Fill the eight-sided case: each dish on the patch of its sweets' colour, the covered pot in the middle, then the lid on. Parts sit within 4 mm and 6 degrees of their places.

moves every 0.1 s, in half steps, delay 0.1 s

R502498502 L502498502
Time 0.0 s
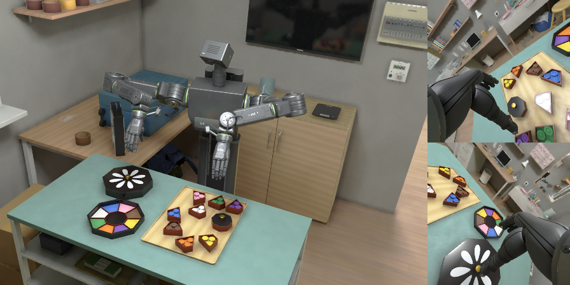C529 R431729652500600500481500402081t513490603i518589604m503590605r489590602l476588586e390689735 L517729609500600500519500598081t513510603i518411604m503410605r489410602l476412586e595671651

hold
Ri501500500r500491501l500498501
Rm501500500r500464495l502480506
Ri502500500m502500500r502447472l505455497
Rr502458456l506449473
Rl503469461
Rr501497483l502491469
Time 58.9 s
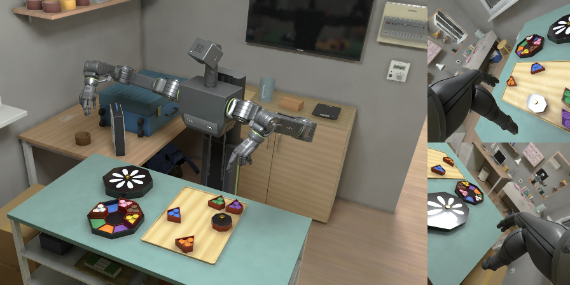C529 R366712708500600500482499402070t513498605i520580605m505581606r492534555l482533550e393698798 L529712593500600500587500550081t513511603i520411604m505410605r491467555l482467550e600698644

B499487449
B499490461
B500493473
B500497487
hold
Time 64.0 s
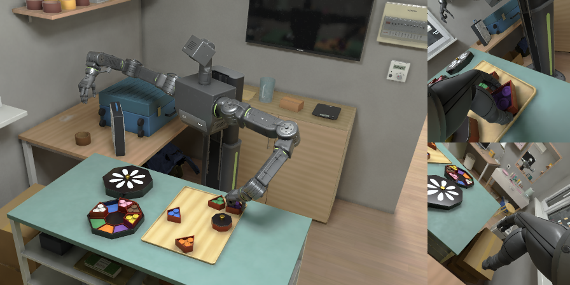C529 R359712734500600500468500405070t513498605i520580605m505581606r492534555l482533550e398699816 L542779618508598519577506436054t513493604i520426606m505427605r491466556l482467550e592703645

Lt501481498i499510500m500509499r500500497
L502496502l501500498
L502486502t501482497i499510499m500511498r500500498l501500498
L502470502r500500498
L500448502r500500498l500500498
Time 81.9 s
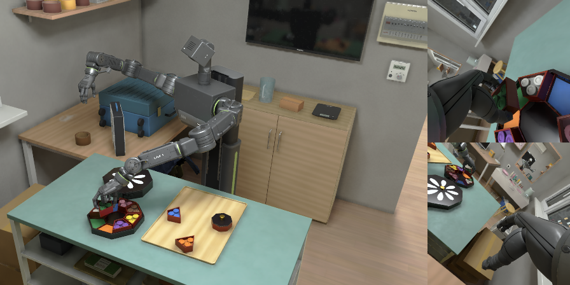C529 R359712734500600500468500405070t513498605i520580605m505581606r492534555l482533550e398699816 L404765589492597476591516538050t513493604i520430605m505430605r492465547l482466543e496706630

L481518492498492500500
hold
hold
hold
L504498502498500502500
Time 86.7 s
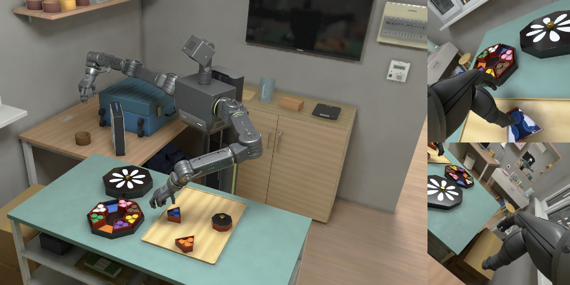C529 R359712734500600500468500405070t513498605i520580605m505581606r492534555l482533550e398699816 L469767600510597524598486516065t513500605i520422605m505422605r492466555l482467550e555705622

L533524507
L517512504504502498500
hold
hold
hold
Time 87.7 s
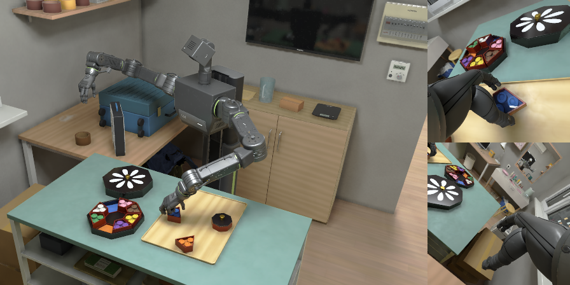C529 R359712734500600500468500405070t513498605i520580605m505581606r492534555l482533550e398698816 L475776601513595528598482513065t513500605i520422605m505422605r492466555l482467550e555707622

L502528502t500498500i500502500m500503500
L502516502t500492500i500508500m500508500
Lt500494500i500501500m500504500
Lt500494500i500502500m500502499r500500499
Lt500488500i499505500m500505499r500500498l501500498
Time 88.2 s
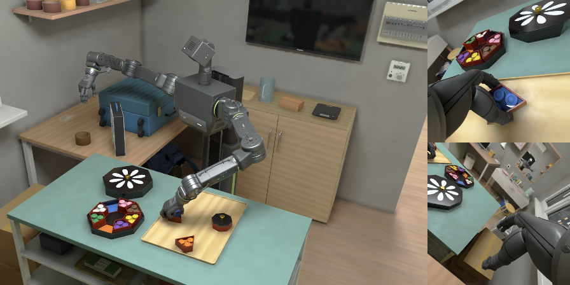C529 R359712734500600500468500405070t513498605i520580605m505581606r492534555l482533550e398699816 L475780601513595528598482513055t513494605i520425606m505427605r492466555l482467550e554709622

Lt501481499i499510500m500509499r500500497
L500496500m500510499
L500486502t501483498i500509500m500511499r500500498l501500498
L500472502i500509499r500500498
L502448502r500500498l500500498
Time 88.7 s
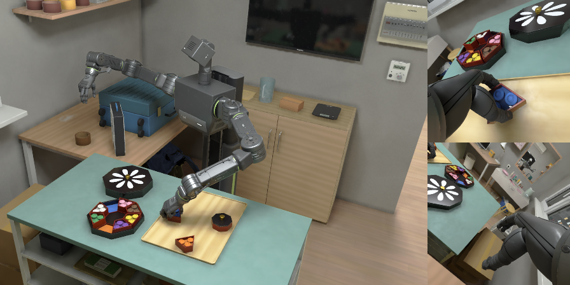C529 R359712734500600500468500405070t513498605i520580605m505581606r492534555l482533550e398699816 L475779601513595528598482513050t513491605i520429606m505428605r492467552l483467547e554708622

L500430502500498502500r500500498l500500498
L488426501500486502500
L470434505502474500500r500500498l500499498
L456454507502464500500
L449474510500458500500e477480494
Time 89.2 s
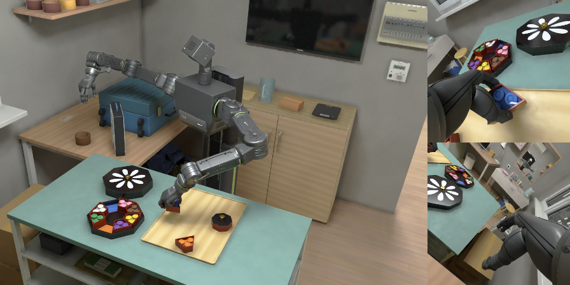C529 R359712734500600500468500405070t513498605i520580605m505581606r492534555l482533550e398699816 L471765601510595530595483525050t513492605i520429605m505429605r492467549l482466544e556704622

L447490510500456500500r499499499l500499499e471480493
L447498510500454500500e469480493
L445498510500454502500e461482492
L447498510500452502500
L445498510498454502500r500499499l500499499
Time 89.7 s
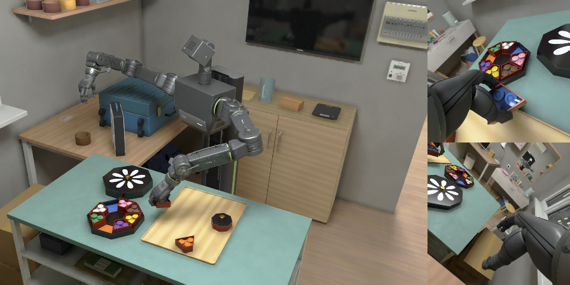C529 R359712734500600500468500405070t513498605i520580605m505581606r492534555l482533550e398699816 L459764603499595531582483555050t513492605i520429605m505429605r491466548l482465543e549700621

L447498510500454500500
L447498510500454500500
L447498510500452500500
L447498510500452500500
L447498510498452500500
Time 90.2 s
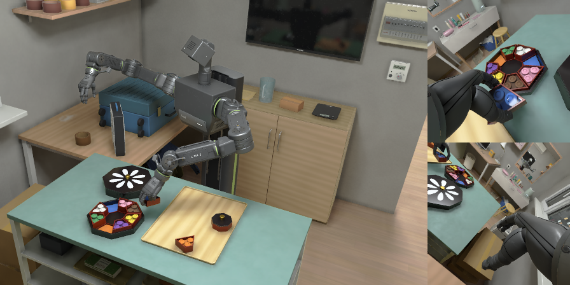C529 R359712734500600500468500405070t513498605i520580605m505581606r492534555l482533550e398699816 L447764605489595529558482580050t513492605i520429605m505429605r491465547l482465542e538698620

L447498510500454502500
L447498512498454502500
L447500512500454502500e426492508
L447498512500454500500e421496510
L445498510500454500500e417496515
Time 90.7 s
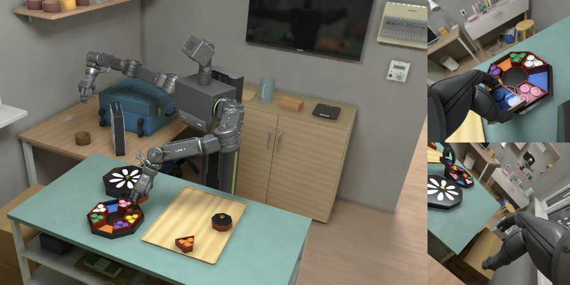C529 R359712734500600500468500405070t513498605i520580605m505581606r492534555l482533550e398699816 L434764607480595524528483594050t513492605i520429605m505429605r491465547l482465542e523697621

L445498512500454500500
L447500512500454500500
L447498510500454500500
L447498510498454500500
L447498510498454500500
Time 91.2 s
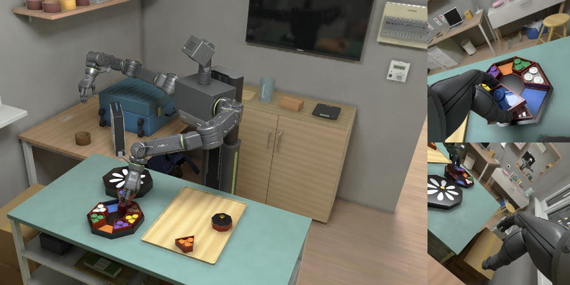C529 R359712734500600500468500405070t513498605i520580605m505581606r492534555l482533550e398699816 L422764609473595516494482598050t513492605i520429605m505429605r491465547l482465542e506698625

L447500512498454500500e414506543
L451502511500456500500e411500550
L455506511500460500500e419500553
L463510508500466502500e432516545
L473518507498476502500e450522538
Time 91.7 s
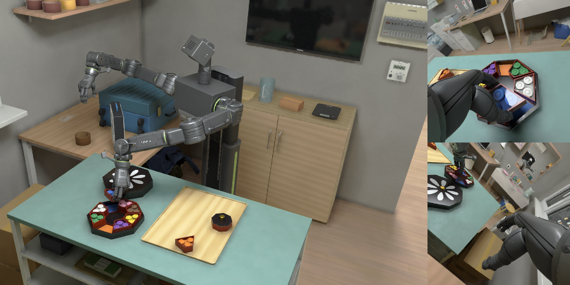C529 R359712734500600500468500405070t513498605i520580605m505581606r492534555l482533550e398699816 L411765611470595506464482592050t513492605i520429605m505429605r491465547l482465542e489699635

L484522504498484500500e465526528
L494518503498492500500
hold
hold
hold
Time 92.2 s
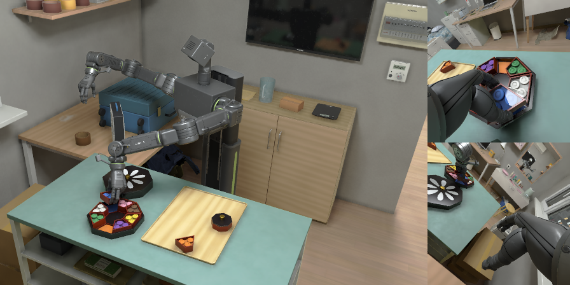C529 R359712734500600500468500405070t513498605i520580605m505581606r492534555l482533550e398699816 L408769611469595504457483589050t513492605i520429605m505429605r491465547l482465542e485702638

hold
hold
hold
L504498500
L504496498
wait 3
L504504500502502498500
L504510500504504496500
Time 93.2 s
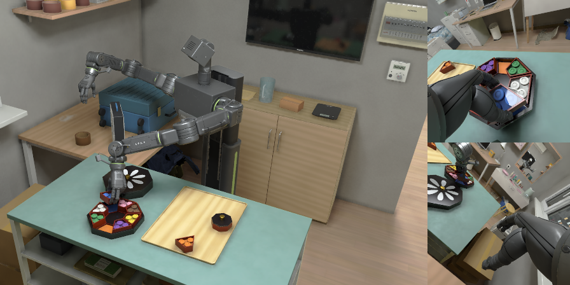C529 R359712734500600500468500405070t513498605i520580605m505581606r492534555l482533550e398699816 L408769611470595504458483589050t513492605i520429605m505429605r491465547l482465542e485702638

L504520500
L502526500
L502532502
L504534502
L504530500
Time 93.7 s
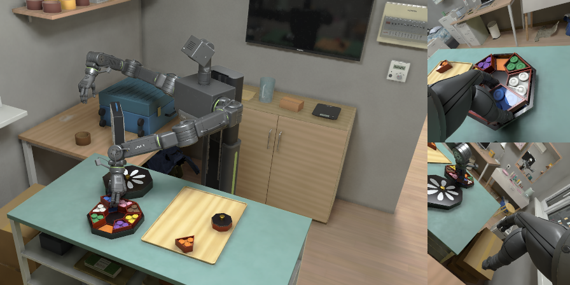C529 R359712734500600500468500405070t513498605i520580605m505581606r492534555l482533550e398699816 L408775611472596506459482589050t513492605i520429605m505429605r491465547l482465542e483706639

L504526500
L504520500
L504514500
L504508502
hold
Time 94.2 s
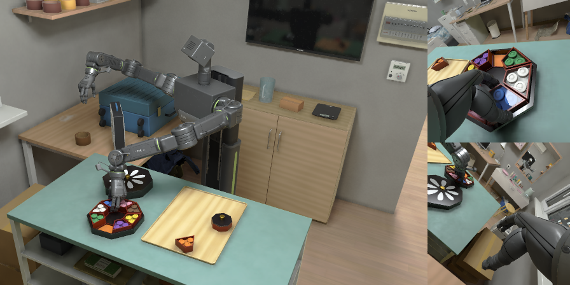C529 R359712734500600500468500405070t513498605i520580605m505581606r492534555l482533550e398699816 L408779611471596506459482589050t513492605i520429605m505429605r491465547l482465542e483709640

L502500502
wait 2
Lt500486499i499506500m500507499r500499500
L502498500t500495500i500502500m500503500
Lt500501500i500499500m500499500r500501500
Lt500501500i500499500m500499500r500501500
Lt500501500i500498500m500498500
L504494502t500502500i500498500m500498500
L504480502t500504500i500496500m500496500
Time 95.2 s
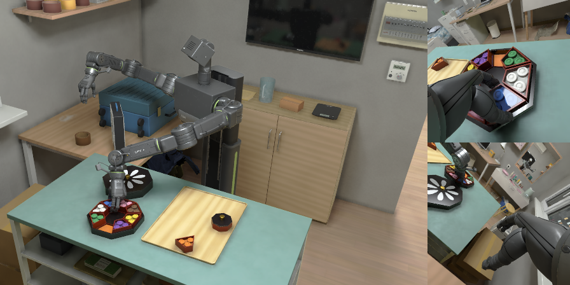C529 R359712734500600500468500405070t513498605i520580605m505581606r492534555l482533550e398699816 L408779611472596506459483589055t513494605i520427605m506427605r492465547l482465542e483709640

L508460499500502498500t500503500r500500501l500501501
L523440488502502496500r500500503l501502502e518460482
L543430473503504494500r500499504l500501503e537448470
L572440454505504489500r500501505l501502504e552442462
L594456440506506485500r500501503l500501504e562450457
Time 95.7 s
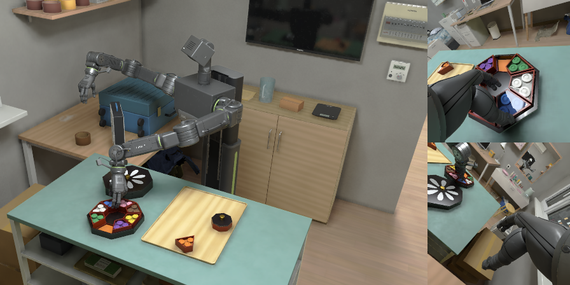C529 R359712734500600500468499405070t513498605i520580605m505581606r492534555l482533550e398698816 L412769608474596507460483590062t513497605i520423605m506423605r492465550l482466545e489700635

L607476430508506483500t500501500r500500502e570462458
L613488428508506483500r500500502l500500502e574474460
L615496427508506483500
L615498427508506481500r500500502l500500502
L613498428508506481500
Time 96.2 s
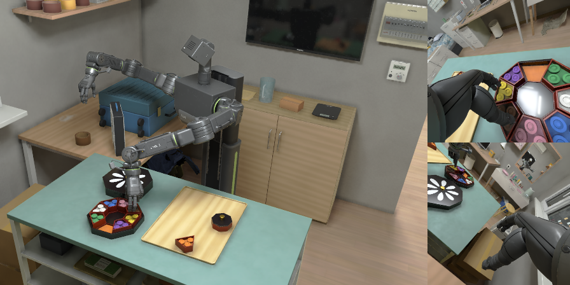C529 R359712734500600500468500405070t513498605i520580605m505581606r492534555l482533550e398699816 L435765594486598513462483591063t513498605i520423605m506423605r492466554l482467549e505694626

L613500428508506481500r500500501
L613500428506508483500e558498480
L613500430506508483500
L613498430506508481500
L613500430506506481500
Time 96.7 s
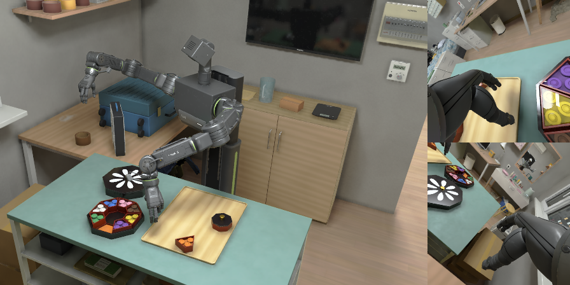C529 R359712734500600500468499405070t513498605i520580605m505581606r492534555l482533550e398699816 L459765578500598519464482592063t513498605i520423605m506423605r492466555l482467550e519694622

L613500428506506481500
L611504430506506481500e534510494
L605510432506506483500e522512496
L596516439506506485500
L574524454505504487500
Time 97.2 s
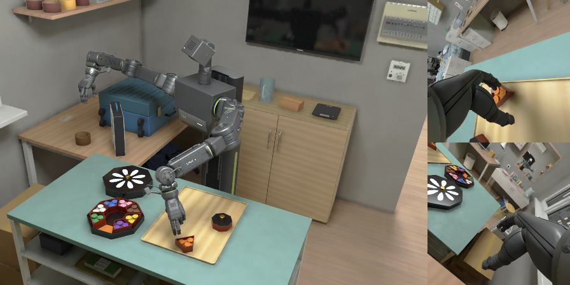C529 R359712734500600500468500405070t513498605i520580605m505581606r492534555l482533550e398699816 L481766564513597523466482592063t513498605i520423605m506423605r492466555l482467550e526696621

L551528470
L527522485
hold
L504502500
hold
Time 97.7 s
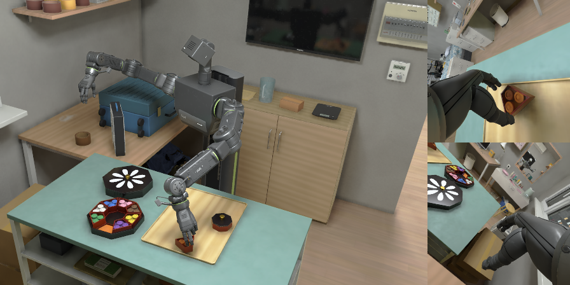C529 R359712734500600500468500405070t513498605i520580605m505581606r492534555l482533550e398699816 L491771557518595525467482593063t513498605i520423605m506423605r492466555l482467550e527700620

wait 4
L500500504
hold
hold
hold
L502512502
L502526502
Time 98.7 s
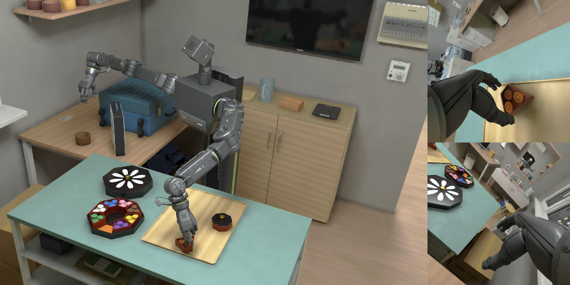C529 R359712734500600500468500405070t513498605i520580605m505581606r492534555l482533550e398699816 L491771558518595525467482593063t513498605i520423605m506423605r492466555l482467550e527700620

L502538502
L502540500
L502534500
L502526502t500499500i500503500m500503500
L502516502t500494500i500505500m500508500
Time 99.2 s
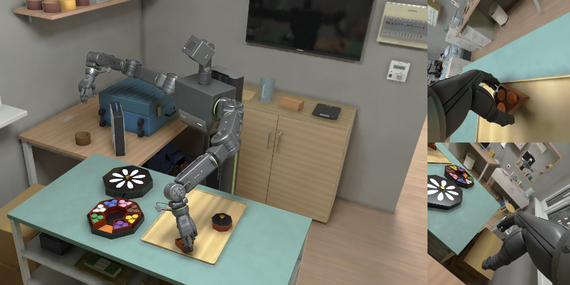C529 R359712734500600500468500405070t513498605i520580605m505581606r492534555l482533550e398699816 L491779557518595525467482593063t513498605i520423605m506423605r492466555l482467550e525705620

L502508502t500490500i500505500m500505500
Li500505500m500505500
Lt500503500i500501500m499500500
Lt500496500i499504500m500504499l501500499
L502498502t501488499i499507500m500507499r500500497l501500498
L502486502t501480498i499509500m500509499
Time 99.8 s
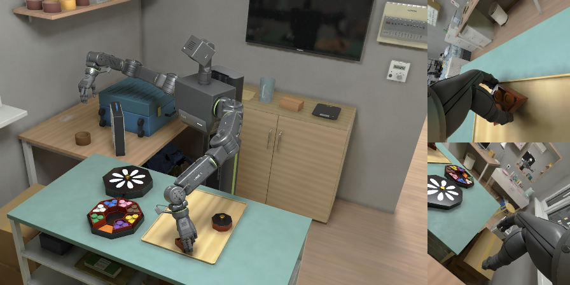C529 R359712734500600500468500405070t513498605i520580605m505581606r492534555l482533550e398699816 L491780557518595525467482593052t513494605i520429605m505430605r492466555l482467549e524705620

L502468502t501482498m500508499l501500498
L502442502t501482498i500510499m500510498r500500498l501500498
L502424502500504500500r500500498
L501424510500516498500t500482498r500500498l500500498
L502436516500530498500
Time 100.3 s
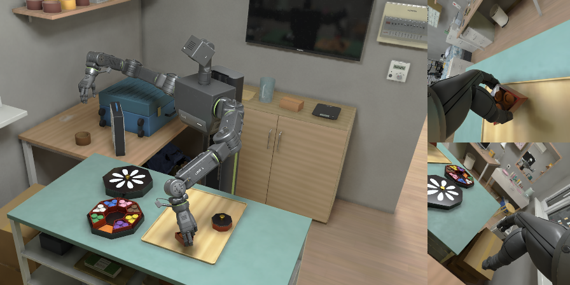C529 R359712734500600500468500405070t513498605i520580605m505581606r492534555l482533550e398699816 L491769558519595524469483594050t513492605i520429605m506430605r492466551l483467546e529699620

L502460522500540500500r500500498l500500498
L503480524500546500500
L503494526502548500500
L503498524502548500500r500499498l500499499
L505498526502546500500e545490505
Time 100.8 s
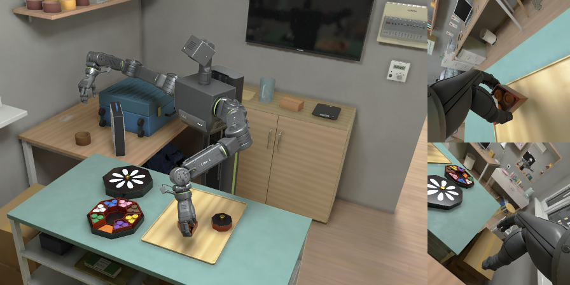C529 R359712734500600500468500405070t513498605i520580605m505581606r492534555l482533550e398699816 L492764562527595516501483598050t512492605i520430605m506430605r492466549l482467544e540695620

L503498526500546502500e547498505
L503498526500548502500e547506505
L503498526500548502500e547514505
L505498524500548500500t502482498r499499499l500499499e545512507
L505500524500548500500e543506509
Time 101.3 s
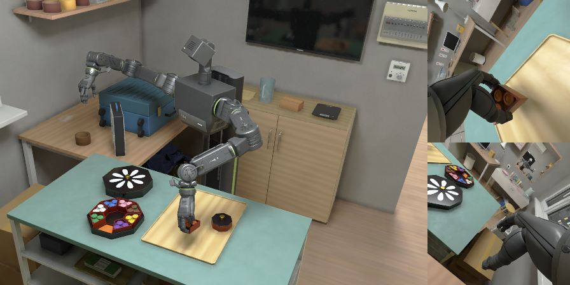C529 R359712734500600500468500405070t513498605i520580605m505581606r492534555l482533550e398699816 L492764567530595506535483592050t513492605i520430605m506430605r492465548l482466544e551696622

L505500526500548500500e537506508
L505498526500548500500e537502510
L505498526500546500500
L505498526502546500500
L503498526502548500500
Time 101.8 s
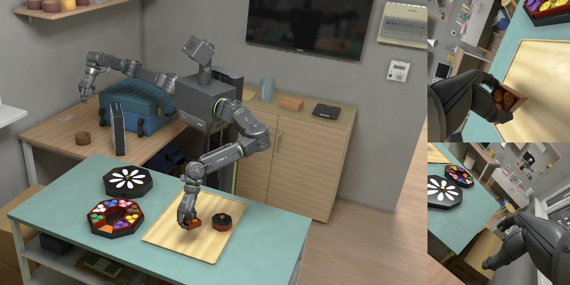C529 R359712734500600500468500405070t513498605i520580605m505581606r492534555l482533550e398699816 L493764572531595495565483574050t513493605i520430605m506430605r491465547l482465543e559696624

L503498526500548502500
L505500526500548502500
L505500524500546500500
L505498526502548500500
L505498524500548500500
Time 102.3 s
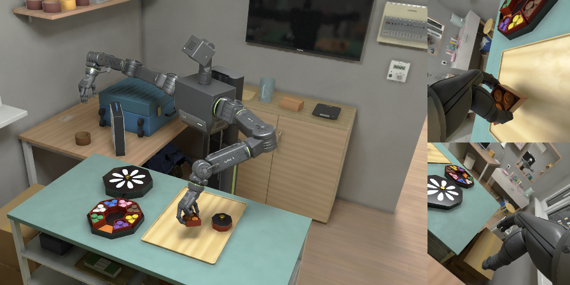C529 R359712734500600500468500405070t513498605i520580605m505581606r492534555l482533550e398699816 L493764577527595485587482546050t513493605i520430605m506430605r491465547l482465543e566698626

L505498526500548500500
L505498526500548500500
L505498526502546500500
L505498524502548500500
L505500524500548502500
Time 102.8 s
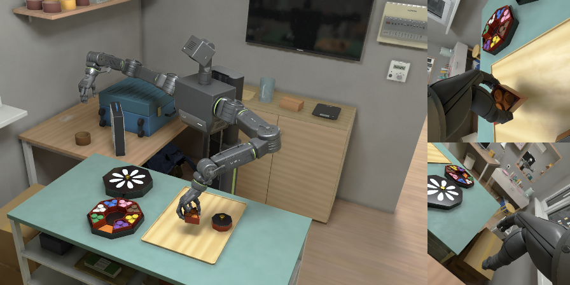C529 R359712734500600500468500405070t513498605i520580605m505581606r492534555l482533550e398699816 L494764582520595476598482513050t513493605i520430605m506430605r491465547l482465543e570700628

L507500523500548502500
L507500523500548500500e507498505
L507498523500548500500
L505498524500548500500
L505498524500548500500
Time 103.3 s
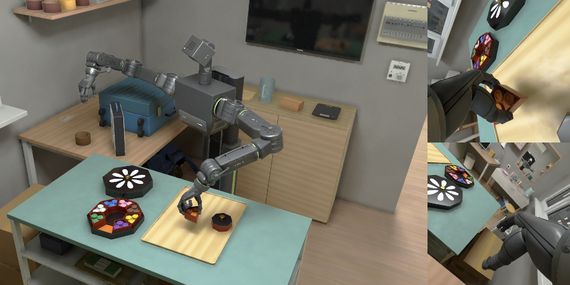C529 R359712734500600500468500405070t513498605i520580605m505581606r492534555l482533550e398699816 L494764586510595471596483478050t513493605i520430605m506430605r491465547l482465543e572700629

L505498524500548500500
L505498524500548500500
L507498525500548500500
L507498523500548500500
L507498523500548500500
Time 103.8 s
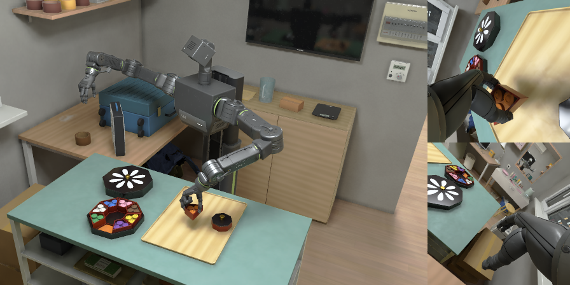C529 R359712734500600500468500405070t513498605i520580605m505581606r492534555l482533550e398699816 L495764591499595469582483445050t513493605i520430605m506430605r491465547l482465543e573701629

L505500524502548500500t500481498r500499500
L505498524500546500500
L504498522500546500500
L506500521500548500500
L504498522500548500500e481490492
